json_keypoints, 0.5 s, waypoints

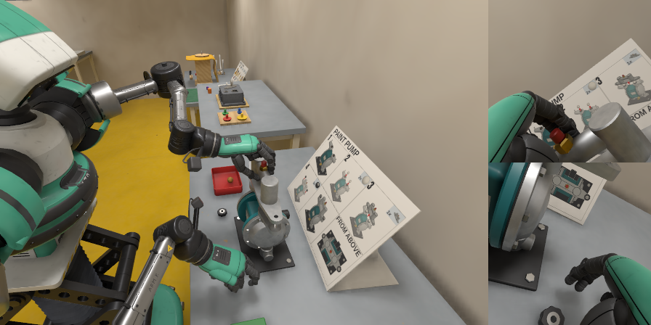R 438 -144 811, 5 11 -99, 95 -30 1, 78, tips 15 0 125, 24 93 126, 7 93 126, -10 40 66, -21 39 60. L 548 -7 1018, 53 -2 -85, -85 4 -53, 22, tips 16 -26 124, 23 -63 125, 6 -63 125, -10 -38 59, -21 -40 53. Base. Camera 403 -516 1386, 15 83 -54, 98 -19 -2
{"right": {"points": [432.4, -158.0, 930.3, 391.2, -129.3, 810.8, 484.7, -159.2, 811.7], "thumb": [14.5, -0.2, 124.6], "index": [24.0, 92.8, 125.6], "middle": [6.5, 93.0, 125.6], "ring": [-9.7, 40.3, 66.0], "little": [-21.0, 38.8, 59.7]}, "left": {"points": [483.9, -4.8, 1119.3, 530.1, -6.5, 1006.6, 565.3, -8.3, 1028.8], "thumb": [15.7, -26.5, 124.0], "index": [23.1, -63.4, 125.0], "middle": [6.1, -62.8, 124.8], "ring": [-9.7, -38.0, 58.9], "little": [-21.1, -39.6, 53.2]}, "base": [0.0, 0.0, 0.000]}

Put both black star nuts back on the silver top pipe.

{"right": {"points": [432.1, -158.0, 930.5, 390.9, -129.3, 811.0, 484.4, -159.2, 811.9], "thumb": [14.6, -0.1, 124.6], "index": [24.0, 93.0, 125.6], "middle": [6.5, 93.2, 125.6], "ring": [-9.7, 40.4, 66.0], "little": [-20.8, 38.7, 59.8]}, "left": {"points": [482.9, -4.6, 1106.8, 535.3, -7.0, 998.1, 558.0, -8.4, 1012.4], "thumb": [18.0, -52.9, 114.6], "index": [21.4, -50.5, 120.5], "middle": [5.5, -50.1, 119.1], "ring": [-9.9, -37.9, 58.9], "little": [-20.5, -39.6, 53.3]}}
